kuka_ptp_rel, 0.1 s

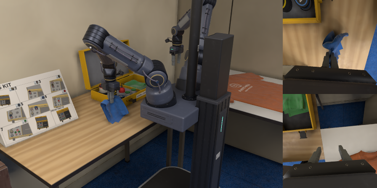R joints 44 9 13 115 -26 48 -15, 327 -410 192, 0 0 -100, 0 -100 0, 58. L joints 45 39 50 127 -70 54 -39, 349 223 108, 0 1 -100, -99 11 0, 4. Torso joints 532. Base. Camera -738 1296 778, 58 -72 -38, -78 -63 0

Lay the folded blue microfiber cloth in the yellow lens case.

L: PTP_REL {A1 0.32, A2 -2.28, A3 2.10, A4 0.21, A5 3.20, A6 0.89, A7 -1.22}
L: GRIP(0.0)
